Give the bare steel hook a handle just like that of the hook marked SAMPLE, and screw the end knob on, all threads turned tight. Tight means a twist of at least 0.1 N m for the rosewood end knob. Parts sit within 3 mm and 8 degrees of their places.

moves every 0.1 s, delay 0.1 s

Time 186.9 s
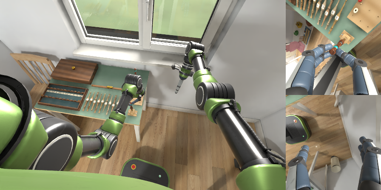C560 R565692380502600509544491590126t500425646i512574647m488574647e565612307 L484717356460591487586542528009t500515646i512490647m488488647e460659277

Lt500491497i500504498m500503498
L500500499500501500500t500491496i500506497m500505497
L500499498500511500500t500491497i500507497m500506497
L500499497500525500500t500492497
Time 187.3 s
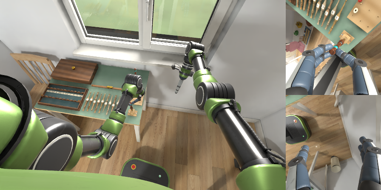C560 R565692380502600509544491590126t500425646i512574647m488574647e565612307 L484717356460591487586542528007t500513645i512490647m488488646e460659277

L500499495501545500500
L500499494501560500500m500506498
L499499493500570500500
L498499493500574500500
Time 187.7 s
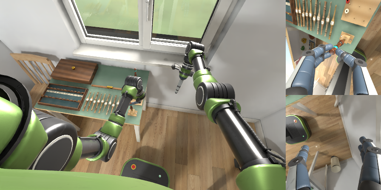C560 R565692380502600509544491590126t500425646i512574647m488574647e565612307 L483717356458591500591542501007t500513645i512490647m488488646e459659274

L497499494500575500500
L497499495500575500500
L496499496500575500500
L496499497500575500500
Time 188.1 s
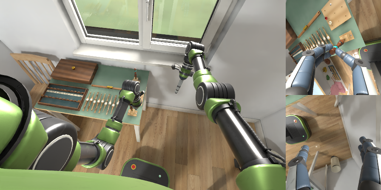C560 R565692380502600509544491590126t500425646i512574647m488574647e565612307 L483717355475590534555543428007t500513645i512490647m488488646e456660267

L495499498500575500500
L496499499500576501500
L496499500500576501500
L496499501500576501500
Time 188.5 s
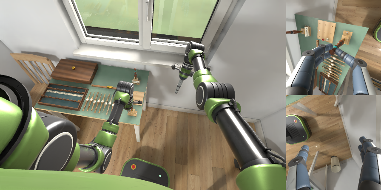C560 R565692380502600509544491590126t500425646i512574647m488574647e565612307 L482717355510590542482543411007t500513645i512490647m488488646e455661264

L496499502500576501500
L497499502500575501500
L498499503501576501500
L499499503501575501500
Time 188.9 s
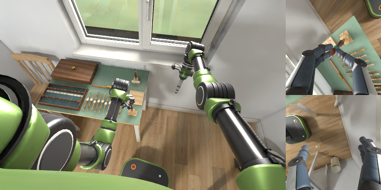C560 R565692380502600509544491590126t500425646i512574647m488574647e565612307 L481717356538590521421543456007t500513645i512490647m488488646e455660267

L500499503501576500500
L501499503501576501500
L502499503501576500500
L503499503501575501500
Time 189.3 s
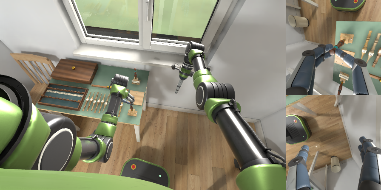C560 R565692380502600509544491590126t500425646i512574647m488574647e565612307 L482717357541590486415543530006t500513645i512490647m488489646e456659274

L504499502501575500500
L505499501501573500500
L504499500501564500500
L503499500501550500500t500494498m500503499
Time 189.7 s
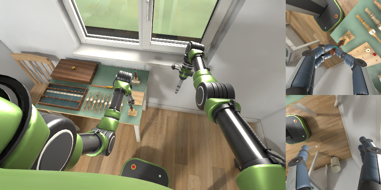C560 R565692380502600509544491590126t500425646i512574647m488574647e565612307 L482717357516590460467543584006t500513645i512490647m488490646e458658280

L502499500501531500500t500496499i500506498m500502500
hold
hold
Lt500494498i500508497
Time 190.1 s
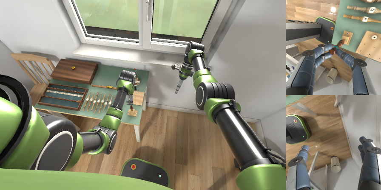C560 R565692380502600509544491590126t500425646i512574647m488574647e565612307 L483717357497591458506542590006t500513645i512489647m488490646e459658281

Lt500493497m500502499
Lt500492497i500509496
Lt500496498i500505498m500501499
Lt500501500i500501500m500500501
Lt500502500i500498500m500498500
Lt500503500i500497500m500497500
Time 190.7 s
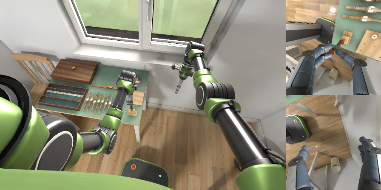C560 R565692380502600509544491590126t500425646i512574647m488574647e565612307 L483717357497591458507542590008t500514645i512488648m488490646e460658281

Lt500504500i500496500m500496500
Lt500507500i500491499m500491500
Li500493499
Lt500503500
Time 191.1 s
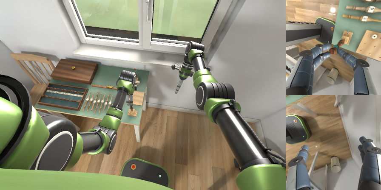C560 R565692380502600509544491590126t500425646i512574647m488574647e565612307 L483717357497591458507542590019t500519645i512482647m488484646e460658281

Li500499500m500497501
hold
L499499498501496498500
L498499498504488496500
L497499497508476492500
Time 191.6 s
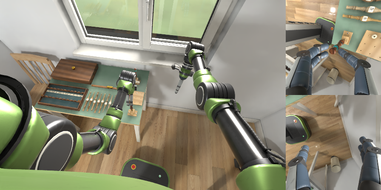C560 R565692380502600509544491590126t500425646i512574647m488574647e565612307 L483717357498591458507542590024t500521645i512480647m488480647e459658281

L496500496512464489500
L495500495516455488500
L496500494519450488500
L497499493522449490500
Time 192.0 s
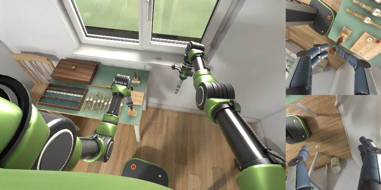C560 R565692380502600509544491590126t500425646i512574647m488574647e565612307 L482717357520594471479533592024t500521645i512480647m488480647e456660271

L499499493523448493500
L500500493524448496500
L501501493524448499500
L502500494522453502500
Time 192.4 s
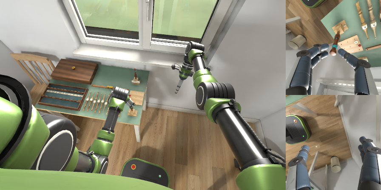C560 R565692380502600509544491590126t500425646i512574647m488574647e565612307 L482717356534593511432516571024t500521645i512480647m488480647e452661253

L502499496519461503500
L501498498514472503500
L501499499
hold
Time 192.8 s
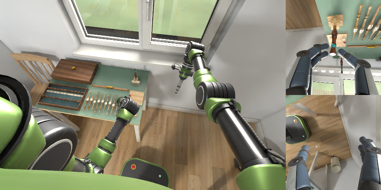C560 R565692380502600509544491590126t500425646i512574647m488574647e565612308 L482717355518588545406502534024t500521645i512480647m488480647e448660248

L500500499501498500500
hold
L500499499
hold
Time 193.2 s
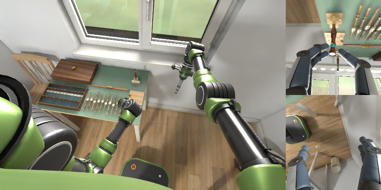C560 R565692380502600509544491590126t500425646i512574647m488574647e565612307 L481717355515586548404500529024t500521645i512480647m488480647e447660248

hold
hold
hold
L501500499
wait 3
L499500498
Lt500497501i500504500m500505500
L498500498t500496501i500505500m500506500
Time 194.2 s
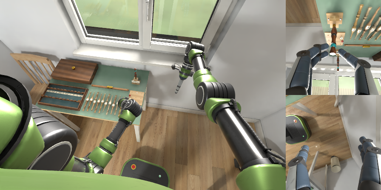C560 R565692380502600509544491590126t500425646i512574647m488574647e565612307 L482717356515586548404500529024t500521645i512480647m488480647e448660249

Li500505500m500506500
Lt500495500i500505500m500506500
L500499499t500494500i500505500m500506500
Lt500494500i500505500m500506500
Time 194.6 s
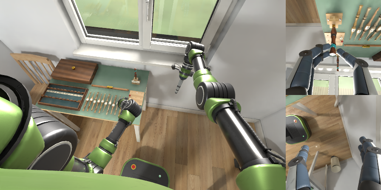C560 R565692380502600509544491590126t500425646i512574647m488574647e565612307 L481718355515586548404500529014t500517646i512485647m488486647e447660248

Lt500499500i500506500m500501500
Li500506500m500501499
Li500506500
Lt500492497i500504498m500507497
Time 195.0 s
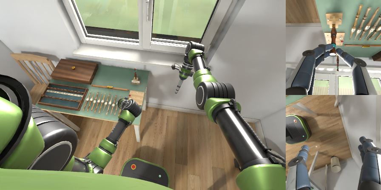C560 R565692380502600509544491590126t500425646i512574647m488574647e565612307 L481718355515586548404500529009t500515646i512491647m488487648e447660248

Lt500481492i500510495m500515494
Lt500476488i500514492m500519492
Lt500478489
L501499499t500477488i500516492m500521491
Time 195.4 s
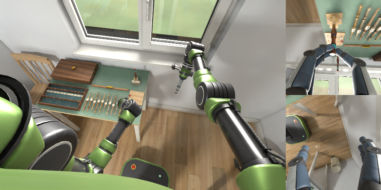C560 R565692380502600509544491590126t500425646i512574647m488574647e565612307 L481718355515586548404501529005t500512645i512493646m488488647e447660248

L503499499t500475486i500518491m500523489
L504499499t500472484i500519490m500525488
L504499499
L504499499t500473484m500525487
